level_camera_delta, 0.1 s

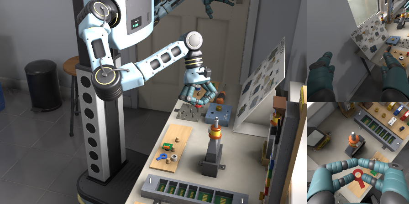R 157 635 1043, 17 89 -42, -91 -2 -41, 0, tips 19 -6 109, 19 8 109, -19 15 109, -19 -15 109. L 333 511 1782, 55 36 -76, -83 35 -43, 112, tips 19 66 131, 19 -66 131, -19 -66 131, -19 66 131. Base. Camera 834, 0 51 86, 100 0 0

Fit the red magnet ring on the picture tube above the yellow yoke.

R504487486500523500500t500501499i500498499m500497498r500503498 L500500500500500500500 B500500500
